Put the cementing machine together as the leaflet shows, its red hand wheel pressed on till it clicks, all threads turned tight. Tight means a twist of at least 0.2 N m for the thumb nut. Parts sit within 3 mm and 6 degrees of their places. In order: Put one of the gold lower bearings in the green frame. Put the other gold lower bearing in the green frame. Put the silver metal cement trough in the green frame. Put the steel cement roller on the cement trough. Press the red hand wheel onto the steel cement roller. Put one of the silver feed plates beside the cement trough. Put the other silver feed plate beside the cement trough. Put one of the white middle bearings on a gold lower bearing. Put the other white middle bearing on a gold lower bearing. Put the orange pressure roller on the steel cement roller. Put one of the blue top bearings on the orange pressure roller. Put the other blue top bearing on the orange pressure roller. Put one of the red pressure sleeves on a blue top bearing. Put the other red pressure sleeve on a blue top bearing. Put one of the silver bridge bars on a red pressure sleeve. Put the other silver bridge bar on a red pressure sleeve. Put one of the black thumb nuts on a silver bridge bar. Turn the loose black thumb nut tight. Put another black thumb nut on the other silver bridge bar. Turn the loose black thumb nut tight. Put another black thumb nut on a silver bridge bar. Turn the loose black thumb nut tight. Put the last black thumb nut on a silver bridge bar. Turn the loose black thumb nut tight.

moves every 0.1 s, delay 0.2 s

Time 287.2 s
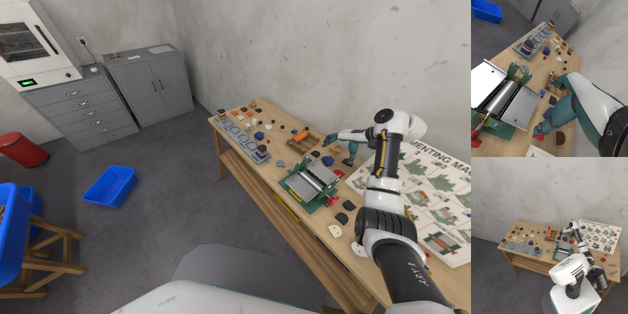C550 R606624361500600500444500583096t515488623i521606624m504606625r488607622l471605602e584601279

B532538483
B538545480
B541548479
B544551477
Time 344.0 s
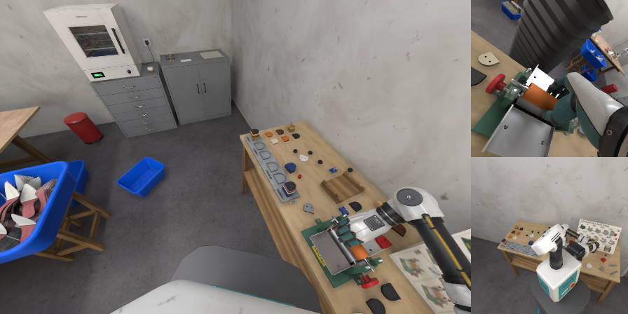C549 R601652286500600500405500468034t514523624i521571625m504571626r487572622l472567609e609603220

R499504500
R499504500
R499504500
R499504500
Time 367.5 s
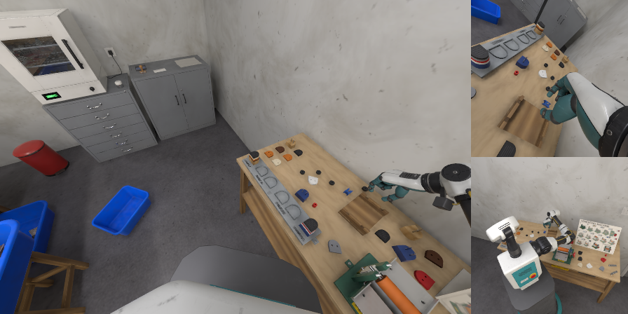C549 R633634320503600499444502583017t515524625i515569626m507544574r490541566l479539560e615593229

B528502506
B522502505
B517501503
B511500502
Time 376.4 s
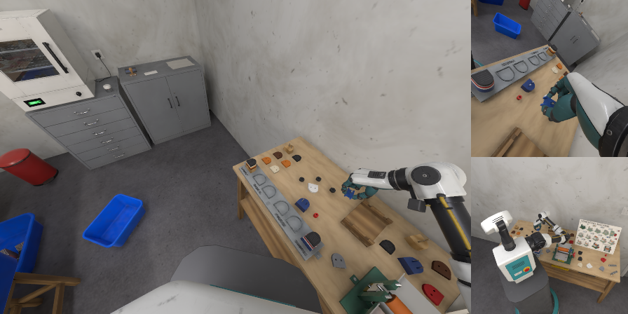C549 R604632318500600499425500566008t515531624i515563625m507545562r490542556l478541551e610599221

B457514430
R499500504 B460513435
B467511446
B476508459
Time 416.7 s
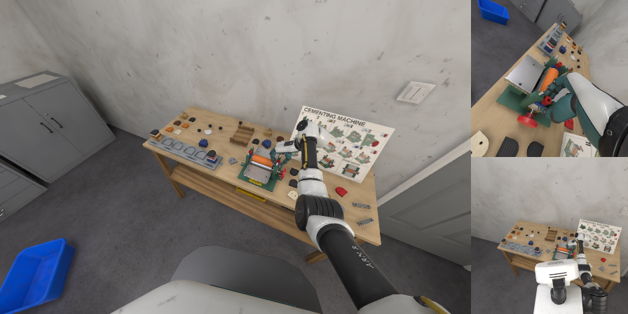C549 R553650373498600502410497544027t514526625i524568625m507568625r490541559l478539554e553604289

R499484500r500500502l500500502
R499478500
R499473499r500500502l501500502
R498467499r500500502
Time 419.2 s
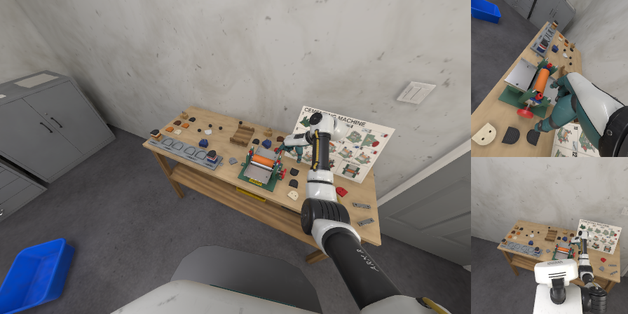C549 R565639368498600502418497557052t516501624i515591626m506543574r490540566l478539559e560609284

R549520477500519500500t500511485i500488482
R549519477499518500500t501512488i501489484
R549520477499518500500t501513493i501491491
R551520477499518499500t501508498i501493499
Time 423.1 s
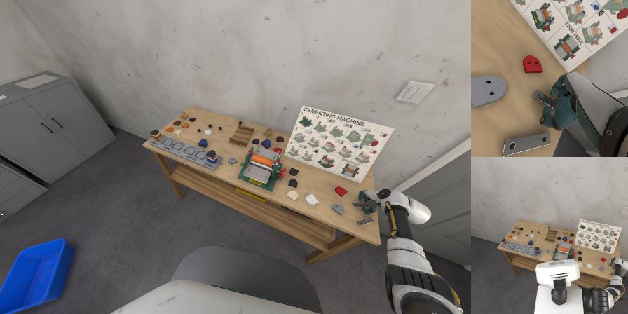C549 R650682330500600500518500598016t517525607i517569607m506544574r490540566l479539559e595612250

R499502499
R499498499
Ri500500501
hold
R498498499
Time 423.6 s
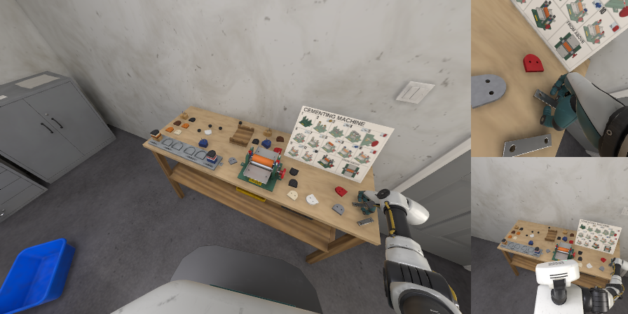C549 R651683330500600500518500598016t517525606i517568607m506544574r490540566l479539559e595612251

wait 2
Rt500501500i500499501
Rt500505500i500495500
hold
Ri500495500
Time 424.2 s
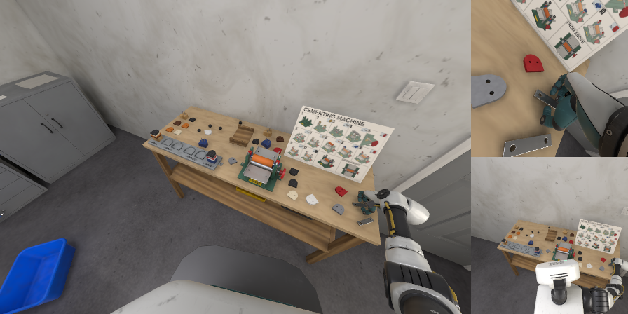C549 R650683330500600500518500598015t517526607i517568608m506544574r490540566l479539559e595612251

Rt500502500i500495500
Ri500495500
Rt500497500i501495500
Rt500500499i500498499
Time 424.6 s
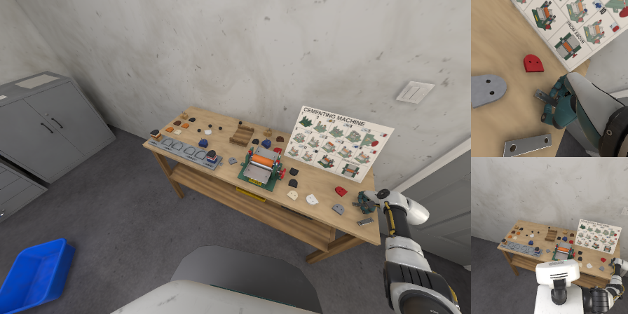C549 R650683330500600500518500598008t517530607i518562608m506544574r490540566l479539559e595612251

Rt501505497i501496497m500500498r500500498l500500498
Rt501511496i501493496m500500497r500500497
R499498499t501510496i502492496m500500497l501500497
Rt501511496i502490496m500500497r500500497
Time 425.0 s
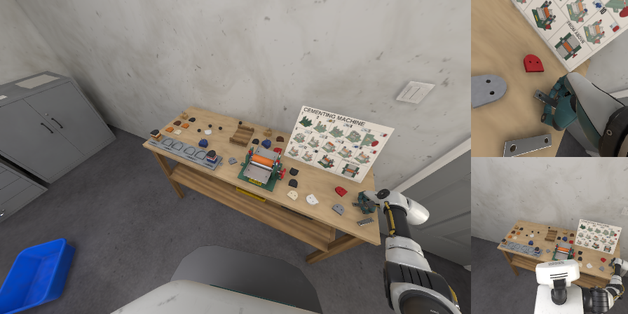C549 R650683330500600500518500598007t518531606i518560607m506544573r490540565l479539558e595612250

R499499499i502489495m500500497r500500497l501501498
Rm500500497l500500498
Rm500500497r500500497l500500498
hold
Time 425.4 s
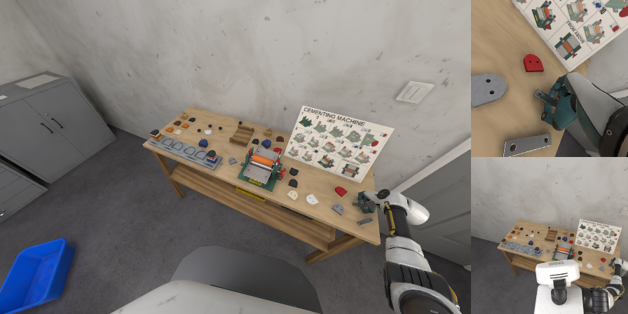C549 R651683330500600500518500598006t518532606i519560608m506544569r490540561l479540556e595612251

Rm500500497r500501497l500501498
hold
Rm500500497r500501498l500501498
hold
R499498499m500501498r499501498
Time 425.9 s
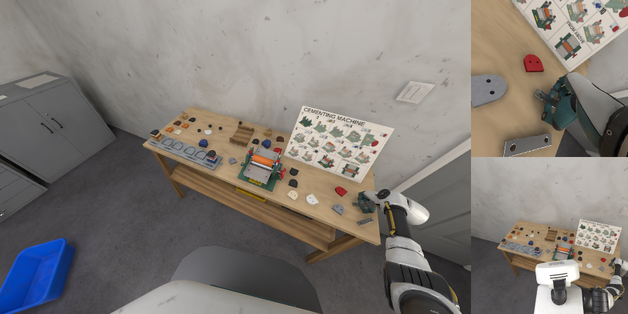C549 R651683330500600500518500598006t518532607i518560608m506544565r490541558l479541552e595612251

R499495499l500501499
R499490499
R498482500r500502499
R497474501
R491465503500497500500
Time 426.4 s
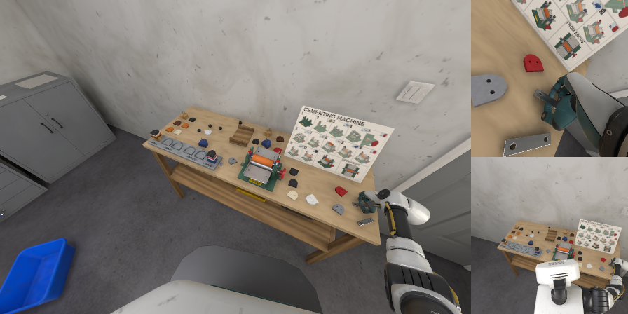C549 R650681330500600500518500598006t518532607i518560608m506545563r490542556l478542551e595612248

R482461507500494500500
R466464514500488500500
R453471519500483500500
R445476523500480500500
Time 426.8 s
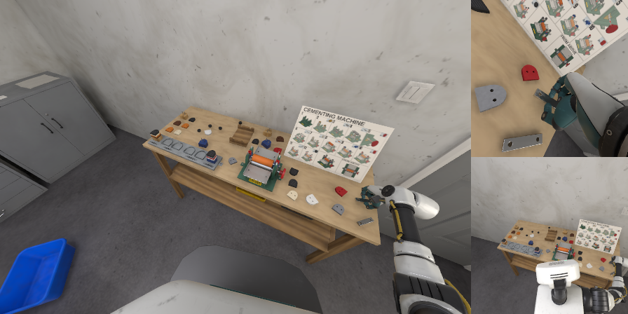C549 R646669332500600500513500599006t518532607i518560608m506545563r490543556l478542551e597613244

R443477525500479500500
R444477525500479500500
R444477525500479501500
R445478523500479501500
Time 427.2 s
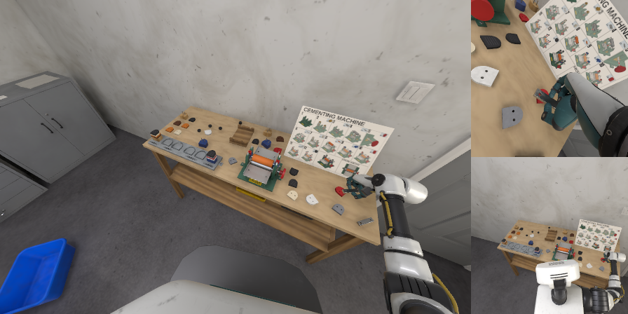C549 R626661341501600500487500599006t518532607i518560608m506545563r490543556l478542551e591616249

R444477524500479501500
R444477524500479500500
R444477524500480500500
R444477523499480500500
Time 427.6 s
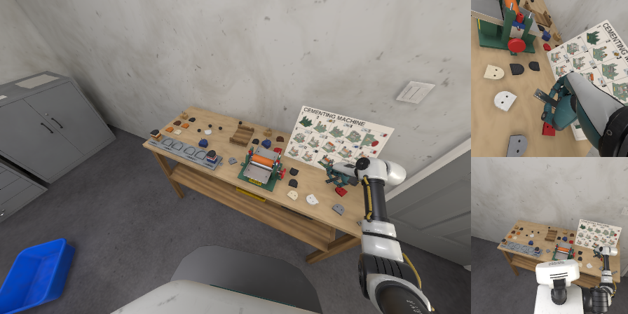C549 R605653350500600500460500592006t518532607i518560608m506545563r490543556l478542551e582617260

R444477523499480500500
R444477524500479500500
R445478523500480501500
R445477523500480501500
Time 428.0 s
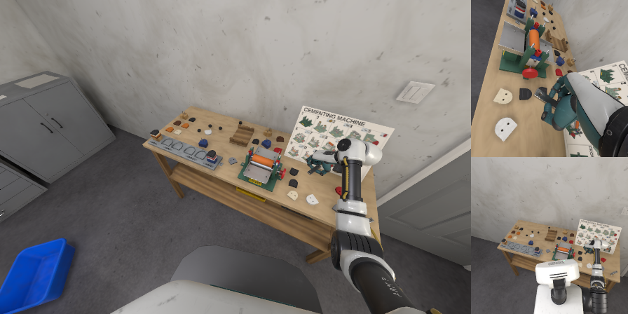C549 R584645360501600499437501578006t518532607i518560608m506545563r490543556l478542551e569614274

R445478523500480500500
R446480523500479500500
R451487520500481500500
R466504513500487500500
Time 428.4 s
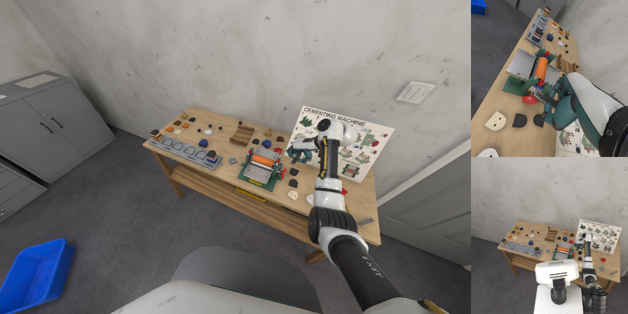C549 R563637369500600500418500557006t518532607i518560608m506545563r490543556l478542551e557606288

R481519506
R493524501
R498519500
R499510499
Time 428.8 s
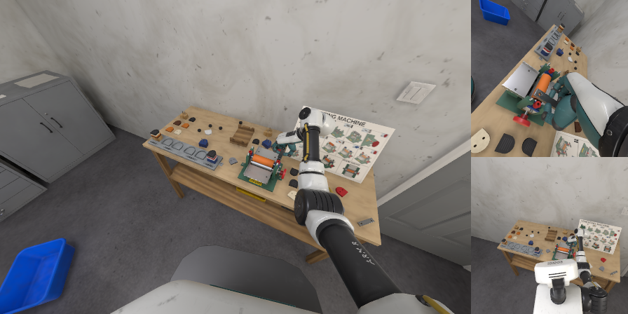C549 R552640374500600499410501544006t518532607i518560608m506545563r490543556l478542551e552601292

R499503499
R498499499
hold
hold
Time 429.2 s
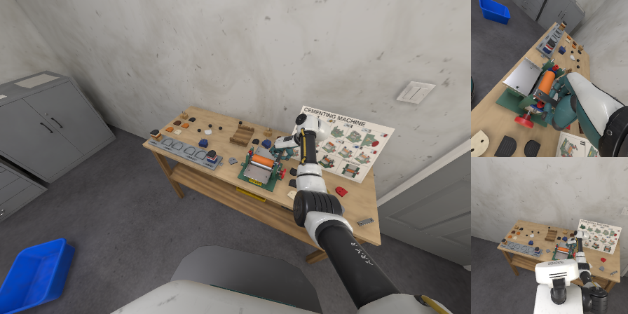C549 R552644374500600499410500545006t518532607i518560608m506545563r490543556l478542551e552602291

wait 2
R499498500501499500500
R500500500501498499500
R500502501502498499500
R500503500t499510495
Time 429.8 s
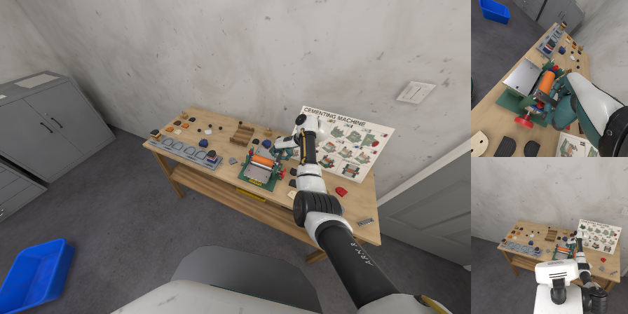C549 R552645374500600500410500543006t518532607i518560608m506545563r490543556l478542551e552602291

R499504499
R499504499
R499506499
R499498499
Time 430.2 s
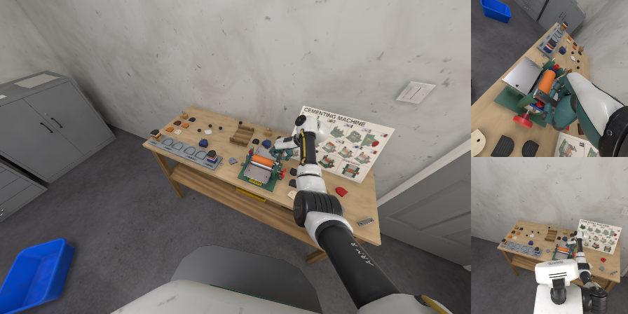C549 R552646375501600502410500543006t518532607i518560608m506545563r490543556l478542551e552602292

Rt500510496i502488494
hold
hold
hold
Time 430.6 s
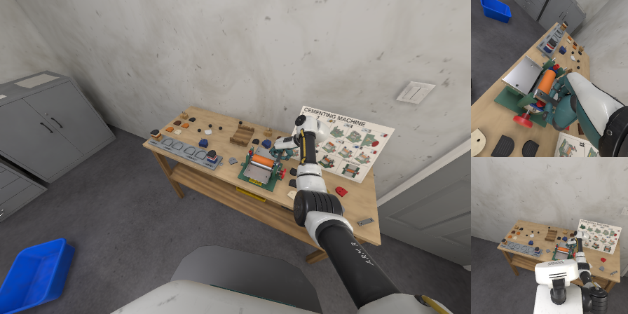C549 R552646375501600501410500543005t517533606i518560608m506545563r490543556l478542551e552602291

Rt501509496i503487492
hold
R499496498501500501500
R499496497502501502500
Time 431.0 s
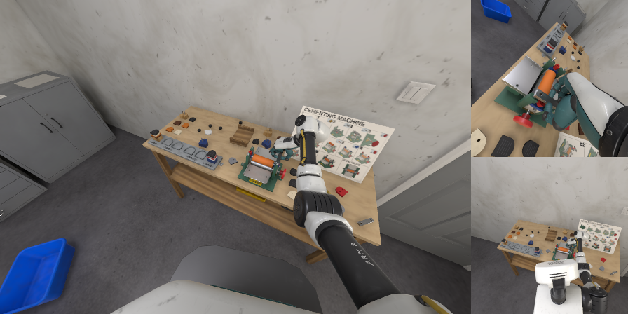C549 R552646375501600501410500543005t517533606i520560609m506545563r490543556l478542551e552602291

R499498497502501502500
R499501497501501502500
R499503498
R499504499
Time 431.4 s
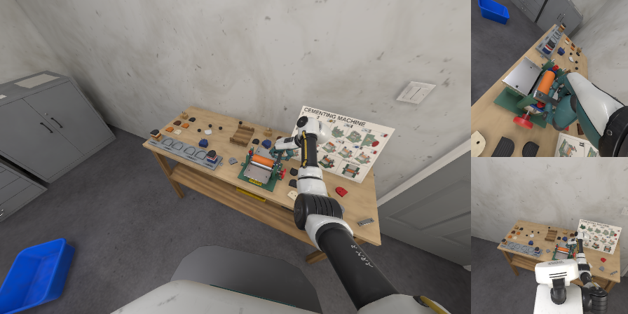C549 R552646374498600503410497544005t517533606i520560609m506545563r490543556l478542551e552604290

R499505499
R499498499
Rt502509497
hold
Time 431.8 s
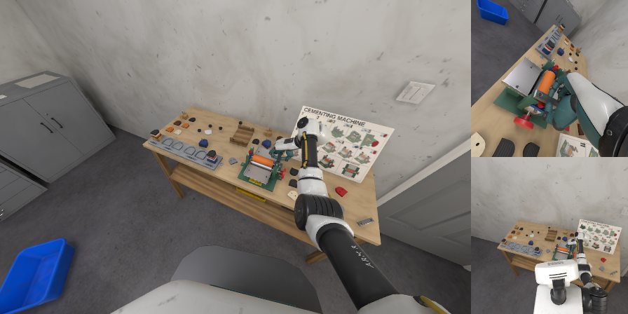C549 R552646374498600504410496544005t517533605i520560608m506545563r490543556l478542551e553604290

hold
hold
hold
R499498499500501500500
R499497499499502500500
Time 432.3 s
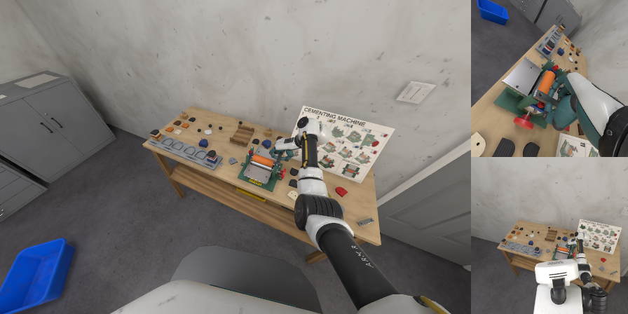C549 R552646374498600503410497544005t517533606i520560608m506545563r490543556l478542551e553604290

R500497499498503501500
R500497499498504502500
R500498499498504502500
R499501499499503501500
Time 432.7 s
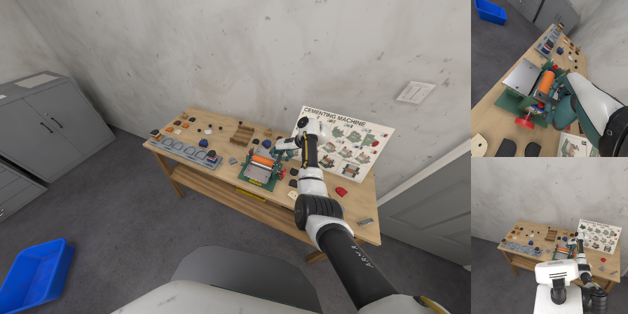C549 R552646374496600501412496547005t517533606i520560608m506545563r490543556l478542551e553604290

R499503499t503509497
R499505499
R499506498
R499498499
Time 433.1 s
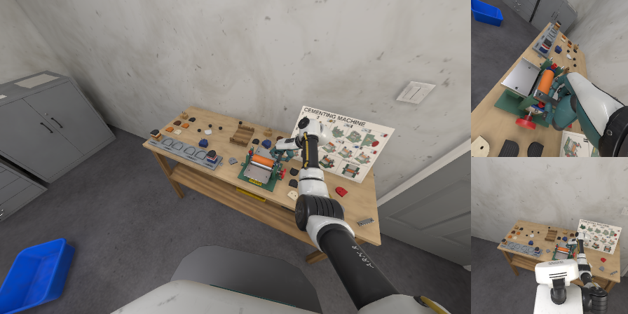C549 R552647374495600501413496549005t518533606i520560608m506545563r490543556l478542551e553604290

hold
R499493499
R499497498
hold
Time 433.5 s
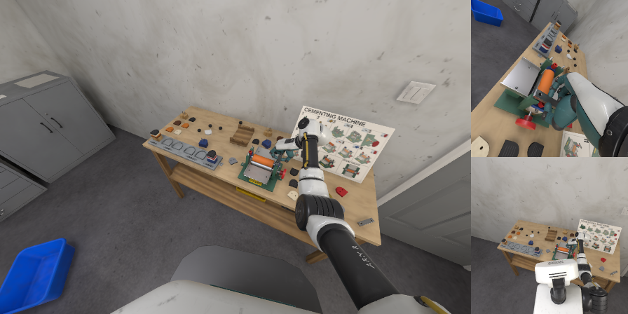C549 R552647374495600500413496549005t518532607i520560608m506545563r490543556l478542551e553604289

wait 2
R499497498501500499500
R499496498502499499500
R499497498503498499500
R499499498503498500500
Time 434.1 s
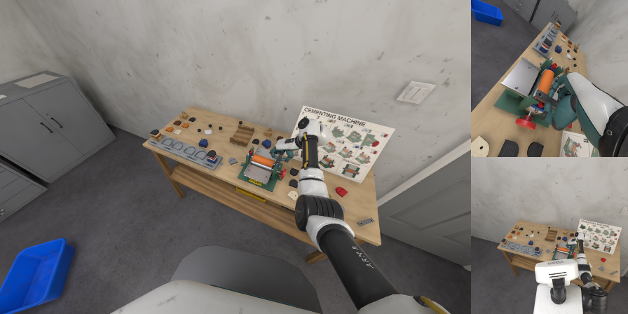C549 R552646374496600501413496549005t518532607i520560608m506545563r490543556l478542551e553605289

R499502498
R499504498501500500500
R499505499
R499505499
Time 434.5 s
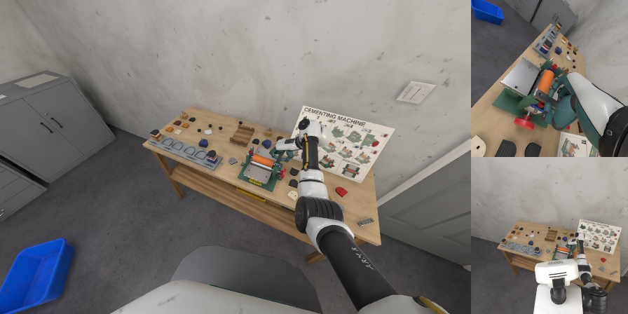C549 R552647374496600504412495547005t518532607i520560608m506545563r490543556l478542551e553605288

R499505499
R499504498
R499504498
R499504498
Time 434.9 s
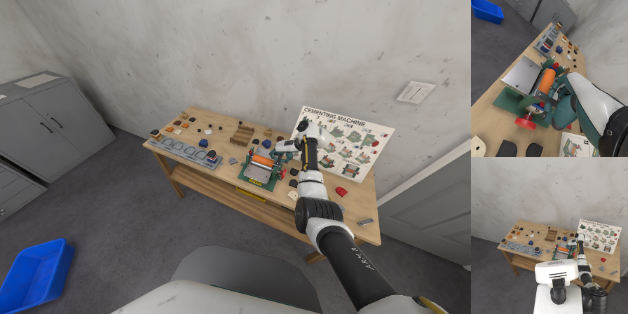C549 R552649374496600504412495547005t518532607i520560608m506545563r490543556l478542551e553606288

R499503499
R499498499
hold
Rt503510496
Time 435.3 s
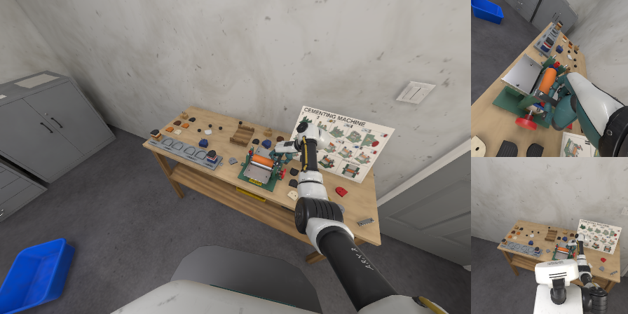C549 R552650374496600505412494547006t519532607i520560608m506545563r490543556l478542551e553606289

hold
hold
hold
Rt502509496i500489493
